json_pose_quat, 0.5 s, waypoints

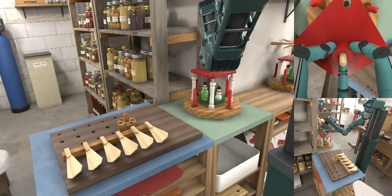R 520 -247 992, -1 1 -100, -48 87 1, 29, tips 0 -23 151, 19 11 152, -19 11 152. Base. Camera -216 317 1213, 88 -30 -36, -35 -94 -6
{"arm": {"position": [0.520, -0.247, 0.992], "rotation": [0.002, 0.250, -0.968, -0.007], "gripper": 0.029, "thumb": [0.000, -0.023, 0.151], "index": [0.019, 0.011, 0.152], "middle": [-0.019, 0.011, 0.152]}, "base": [0.000, 0.000, 0.000]}

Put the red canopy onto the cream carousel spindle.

{"arm": {"position": [0.520, -0.247, 0.972], "rotation": [0.000, 0.252, -0.968, -0.005], "gripper": 0.012, "thumb": [0.000, -0.021, 0.150], "index": [0.016, 0.009, 0.151], "middle": [-0.016, 0.009, 0.151]}}
